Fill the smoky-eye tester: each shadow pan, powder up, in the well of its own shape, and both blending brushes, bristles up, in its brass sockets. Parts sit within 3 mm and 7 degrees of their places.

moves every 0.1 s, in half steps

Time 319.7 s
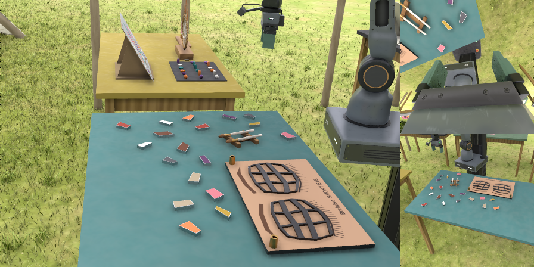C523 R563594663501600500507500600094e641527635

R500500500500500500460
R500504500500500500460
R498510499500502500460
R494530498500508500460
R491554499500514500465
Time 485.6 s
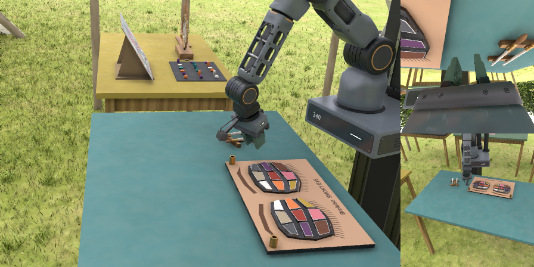C523 R549650581534590529433501575028e574533583

R479500621511530488500
R482500599509524490500
R487500569507516493500
R493500536504508498500
R495500514501504498500
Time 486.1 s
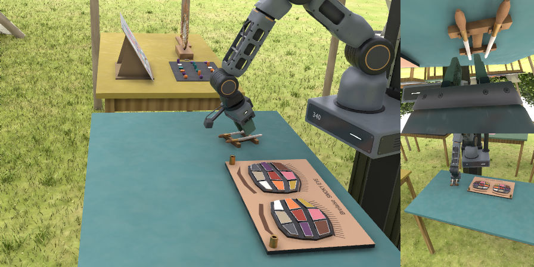C523 R545650603545585527449500586028e568536596

hold
hold
hold
R496512499
R494526498502502501500
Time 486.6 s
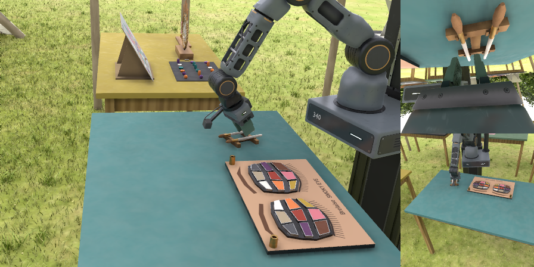C523 R545651603546585526450501586028e568537596

R494532498500504500500
R498528499500502500472
R500522500
R500514500
R500506500
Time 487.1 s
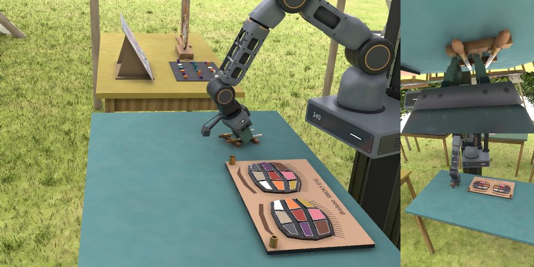C523 R544657603546585526451500587028e564542596

R500502500
hold
hold
hold
hold
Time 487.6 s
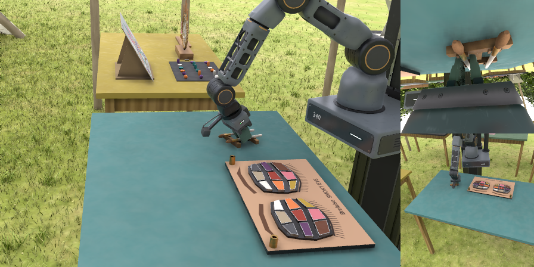C523 R544657603546585526451500587010e564542596

hold
hold
hold
R500496500
R500490500
R498474499
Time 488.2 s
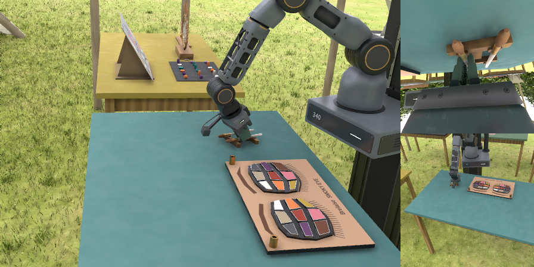C523 R544656603546585526451500587006e565541596

R492458497499500502500
R475442490497498505500
R451432479494494508500
R417432466490490515500
R392442453487488523500
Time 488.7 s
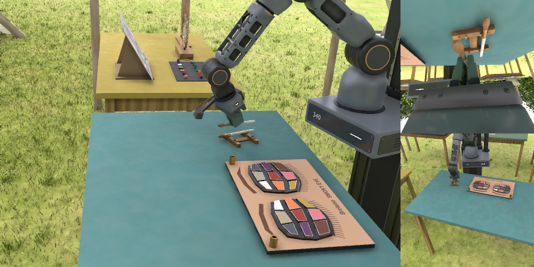C523 R534642599540589524447501585006e570534596

R379462447482484527500
R379480443481482528500
R385492445478482529500
R396500447477482530500
R411502450475482529500
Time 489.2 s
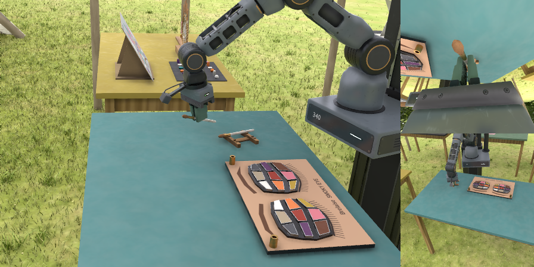C523 R504636585514598512435500576006e566540592

R423502450475482527500
R438502453475482527500
R450504456473482525500
R463502458472482524500
R474500463472482524500
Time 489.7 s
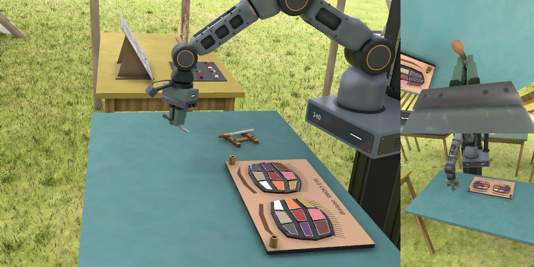C523 R489636572492599489423501564006e564543592

R489500466472482524500
R504500469471482521500
R517500471469482520500
R530498474468482519500
R542496477469482518500
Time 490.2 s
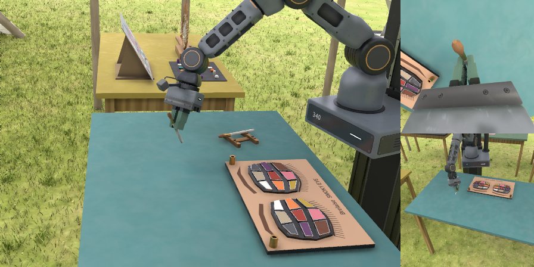C523 R490636564477589461414500551006e567538595

R555498479470480516500
R569498484468480515500
R579496486466482515500
R593494488466482515500
R602494492467482514500
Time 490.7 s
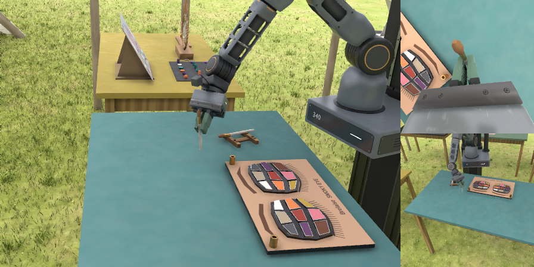C523 R509635560474570434407500536006e572531599

R603494494469482510500
R594496496473484508500
R572498498482488505500
R547498498489492502500
R523498498494496501500
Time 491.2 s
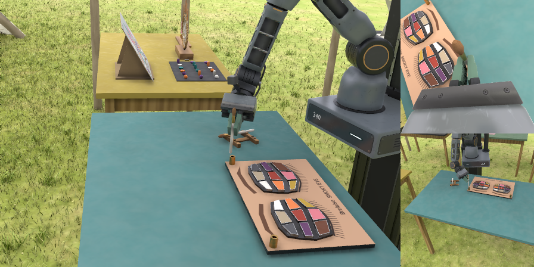C523 R530634559478554419403500526006e574529602

R507500500
hold
hold
R500502500
R500508500
R500510500
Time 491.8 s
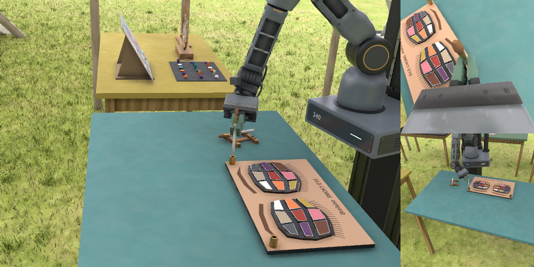C523 R531634559479553418403500525006e574529602

R498512499
R500512500
R500512500
R500510500
R500512500
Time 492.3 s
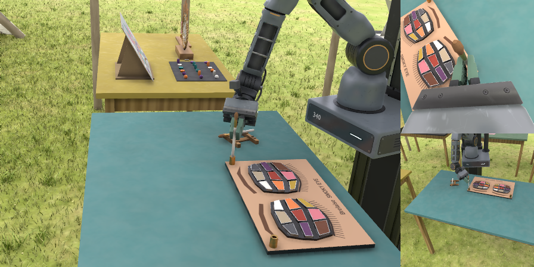C523 R531637559479553418403500525006e572531602

R500512500
R499512502
R499510502
R499512502
R500512500
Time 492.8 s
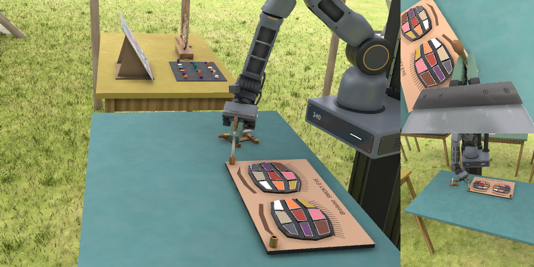C523 R531640559479553418403500525006e570534602

R500512500
R500508500
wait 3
R500500500500500500510
R500500500500500500506
hold
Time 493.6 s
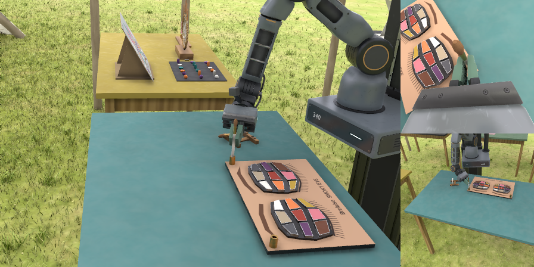C523 R531642559479553418403500525006e569535602

hold
hold
hold
R500500500500500500516
hold
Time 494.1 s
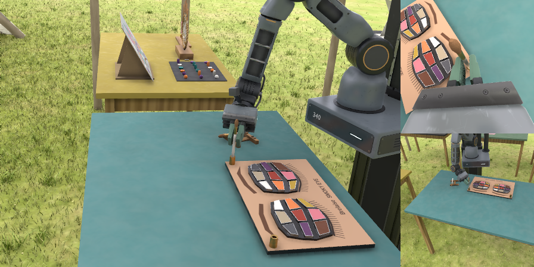C523 R531642559479553418403500525012e569535602

hold
hold
hold
hold
hold
hold
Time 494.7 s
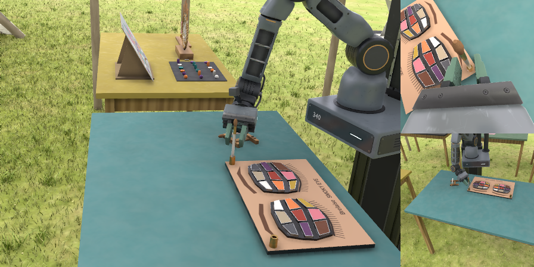C523 R531642559479553418403500525028e569535602

R500500500500500500471
hold
hold
hold
hold
hold
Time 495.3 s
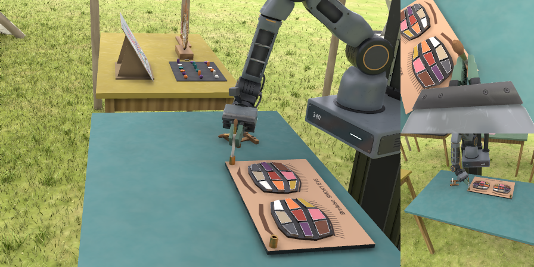C523 R531642559479553418403500525007e569535602

hold
hold
R498500499504500498500
R498500496511500498500
R499500494514500497500
hold
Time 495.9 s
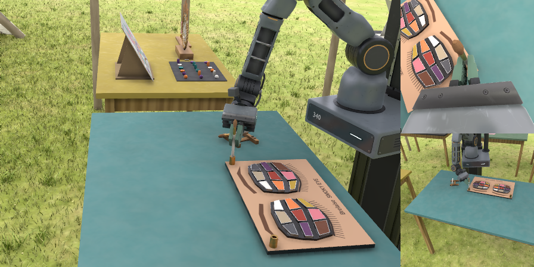C523 R531642558480558421403500525006e570533600

R498500499506500499500
hold
hold
hold
R499500502500500500510
R499500502500500500506
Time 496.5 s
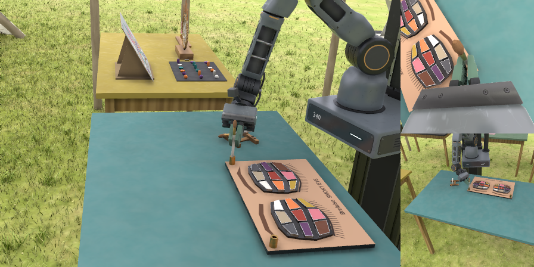C523 R531642558480559422403501525006e570533600

hold
hold
R501500498502500501512
hold
hold
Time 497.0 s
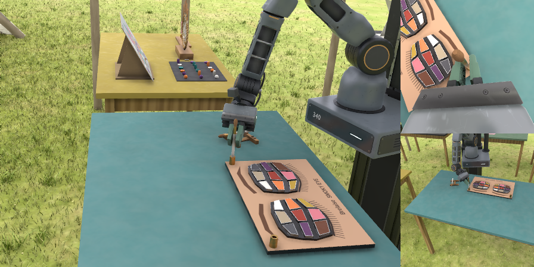C523 R531642558480560422403500525012e570533600

hold
hold
hold
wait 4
R500500500500500500471
hold
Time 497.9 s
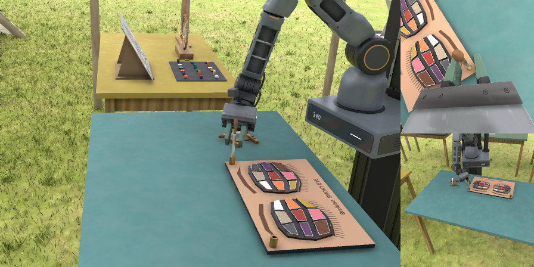C523 R531642558480560422403500525028e571533600

hold
hold
hold
hold
hold
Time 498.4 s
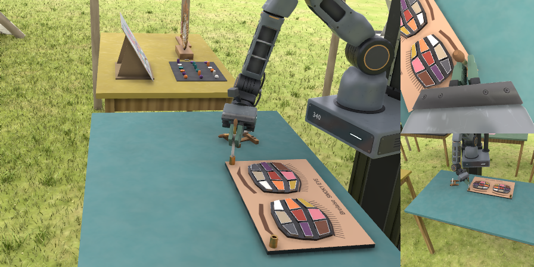C523 R531642558480560422403500525007e571533600

hold
R500500500504500498500
R499500494509500497500
R499500494514500497500
R498500496511500498500
hold
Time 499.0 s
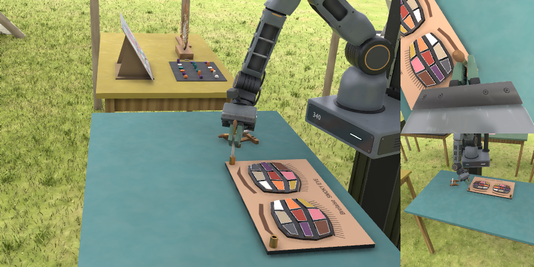C523 R531642557481566427403500525007e572531598

R500500500
hold
hold
R500500500500500500510
R499500502500500500506
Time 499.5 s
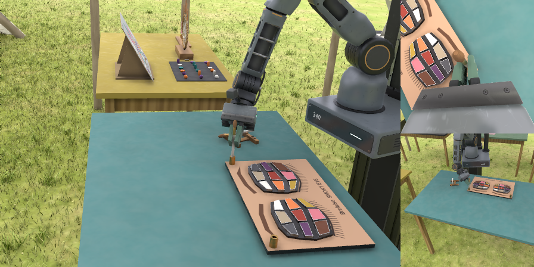C523 R531642557481566427403500525007e572531598

hold
R500500500
R501500498500500500511
hold
R500500500
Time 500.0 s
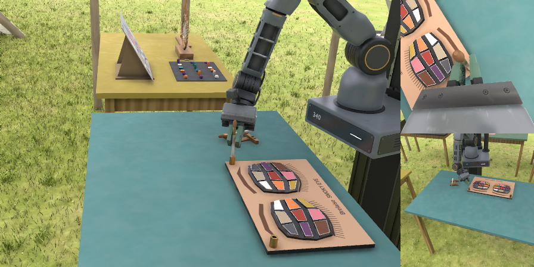C523 R531642557481566427403500525013e572531598

hold
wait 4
R500500500500500500472
hold
hold
hold
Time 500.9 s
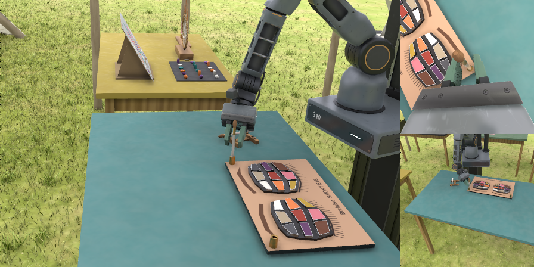C523 R531642557481566427403500525023e572531598

hold
hold
hold
hold
R500500500506500499500
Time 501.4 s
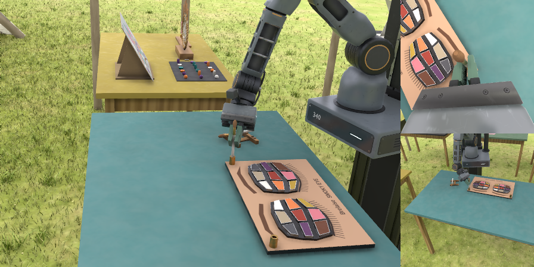C523 R531642557482566427403500525007e572531598

R499502494511500498500
R499502494514500497500
R498502496511500498500
R498500496508500498500
hold
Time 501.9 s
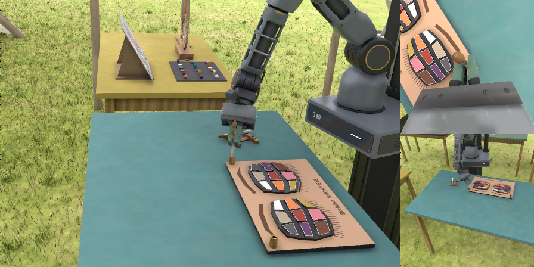C523 R530642556483572432403500525007e574529596

hold
hold
R500500500500500500500
hold
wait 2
R500500500500500500500
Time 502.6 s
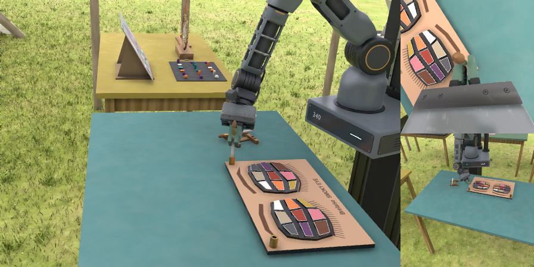C523 R530642557482571432403500525007e574529596

hold
hold
hold
R500500500500500500510
R500500500500500500506
hold
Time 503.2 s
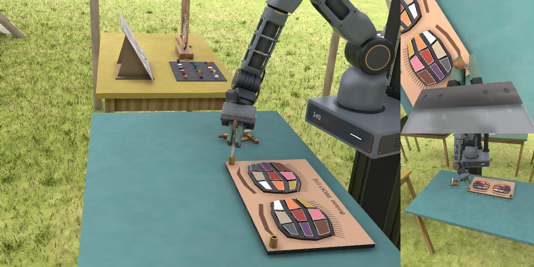C523 R530642557482571431403500525016e574530596

R501500498503500499500
R500500500503500499515
R500500500
hold
hold
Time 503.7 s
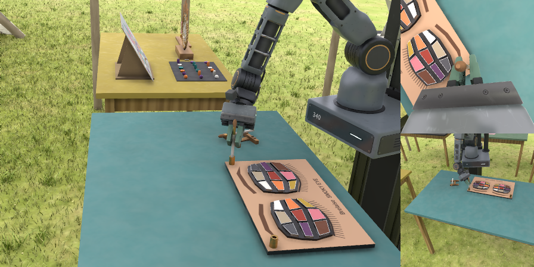C523 R530642556483571432403500525017e574529596

hold
hold
hold
hold
hold
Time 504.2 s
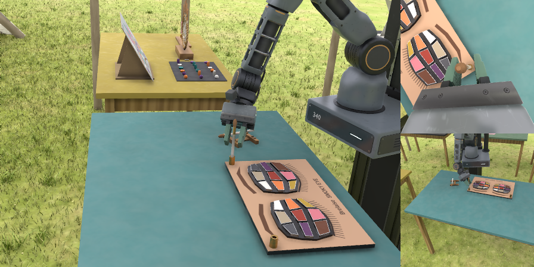C523 R530642557483571432403500525028e574529596

hold
R502498504
R502494511503500499500
R507486529
R512480547503502499500
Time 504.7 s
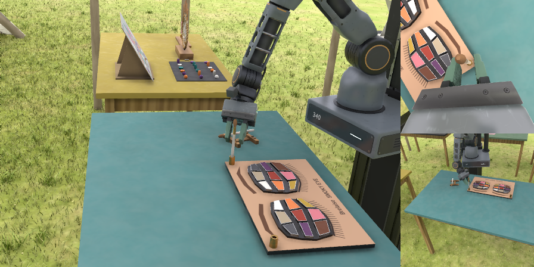C523 R531640561483572433403500525028e575528598

R513478559509506497500
R510484560519512493500
R506492559532520488500
R505500561543526483500
R504504555543526483500
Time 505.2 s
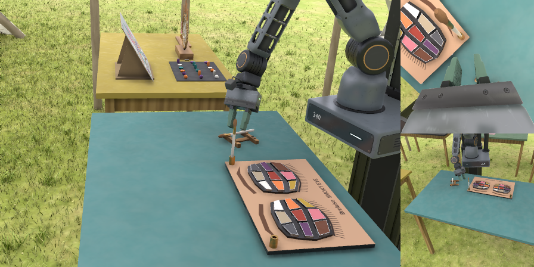C523 R534638576482588456408501540028e583520602

R502504547537524484500
R501502542533522484500
R500502539530520484500
R503502538528520483500
R503502538527520482500
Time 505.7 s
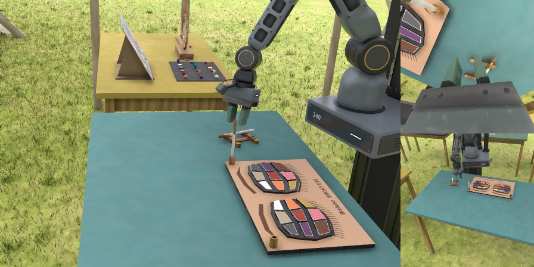C523 R535638587490598484417501556028e586518600

R504502544530522477500
R506502552535526473500
R509502562541532465500
R512504571543536457500
R511516573541536453500
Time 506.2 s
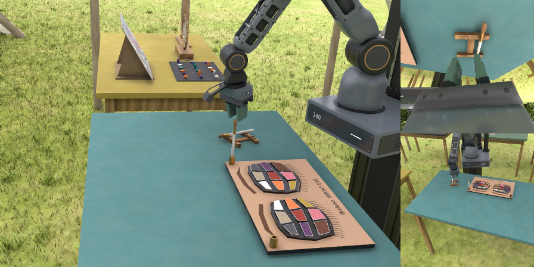C523 R537639603520597516435501576028e580523600

R511532566539534454500
R511546551528528461500
R508552534518518473500
R505540518510510485500
R501524506
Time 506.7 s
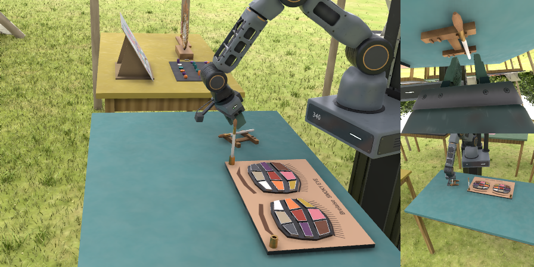C523 R539649612547584527450500587028e566539602

hold
hold
hold
R503512499
R503526499
R502532501497502501500
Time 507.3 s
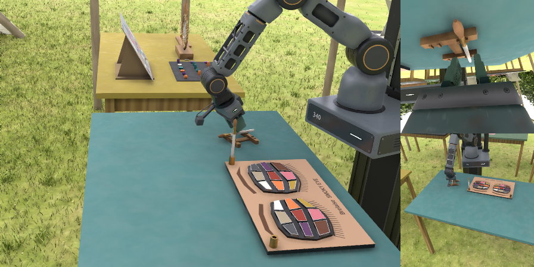C523 R539652612547584527450500587028e564541602

R500528500497502501472
R500520500
R500514500
hold
R500502500
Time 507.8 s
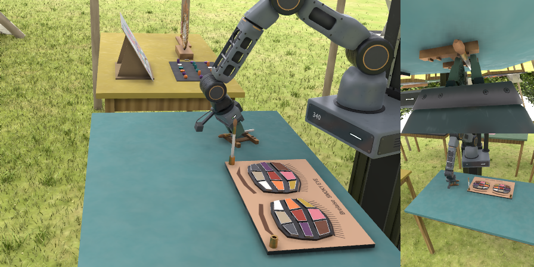C523 R539657612547584526451501587011e562544602

hold
hold
R500494500
R500486500
R500464500
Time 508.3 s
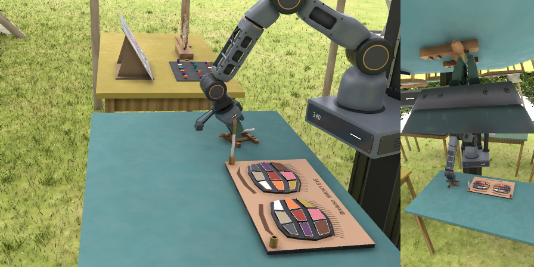C523 R539656612547584526451501587006e563543602

R500442500
R500422500
R499410497
R500404486499500504500
R502404468497500508500
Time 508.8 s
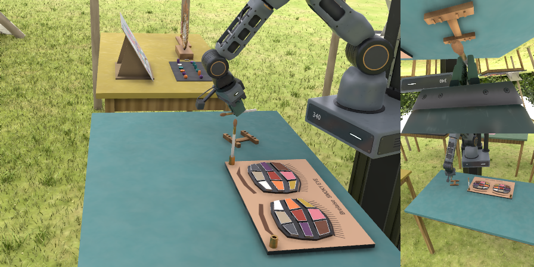C523 R539636611546585525451500587006e573530602

R506406437492502516500
R507408408487504523500
R507418386484506528500
R506434376482508531500
R507458372482508534500
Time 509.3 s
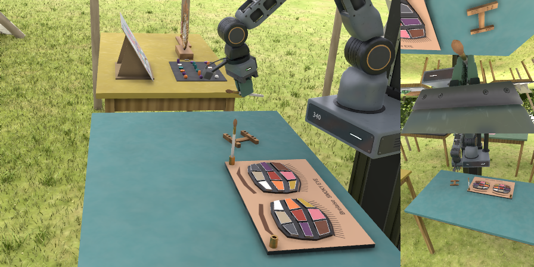C523 R540614587527595514454499589006e592515596

R507480372482506534500
R507494372482506534500
R507500372481506535500
R507500372483506537500
R507500372484506535500
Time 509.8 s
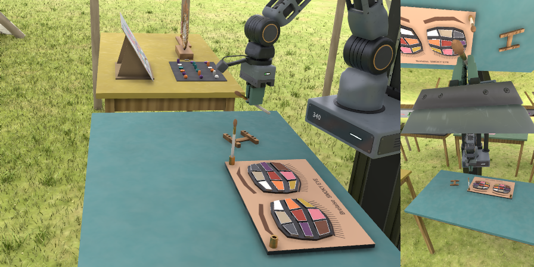C523 R542611555496600500459499591006e603511589

R505502371484506535500
R504502372484506535500
R507500372483506537500
R507498372484506538500
R507498372485506536500
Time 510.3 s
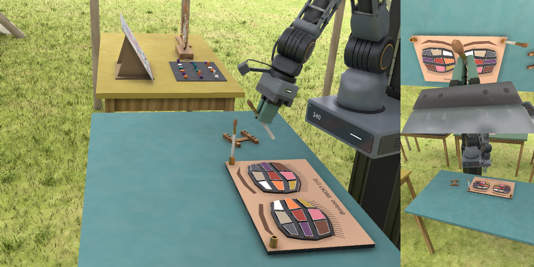C523 R544611522465593488465499594006e607513578

R508498370485506536500
R507498372485506536500
R507498372487506537500
R507500372487506537500
R508504373487506537500
